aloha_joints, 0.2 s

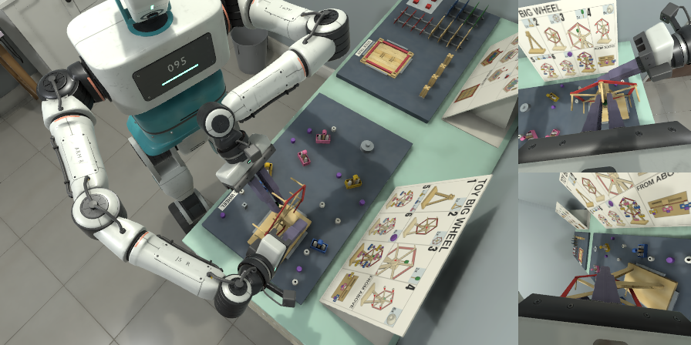R joints 86 16 -99 43 -24 74 -2, 570 28 186, -22 84 -50, 12 -48 -87, 0. L joints 105 9 -95 102 -110 94 106, 505 9 226, 56 15 -82, 25 -97 0, 12. Torso joints 362. Base. Camera 744 -178 972, -39 24 -89, 60 80 -5
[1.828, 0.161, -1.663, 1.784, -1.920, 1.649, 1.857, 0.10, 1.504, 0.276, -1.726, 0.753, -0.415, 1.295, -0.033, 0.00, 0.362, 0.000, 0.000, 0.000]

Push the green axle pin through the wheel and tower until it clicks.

[1.829, 0.162, -1.661, 1.783, -1.919, 1.650, 1.857, 0.00, 1.504, 0.278, -1.726, 0.755, -0.415, 1.293, -0.033, 0.00, 0.362, 0.000, 0.000, 0.000]
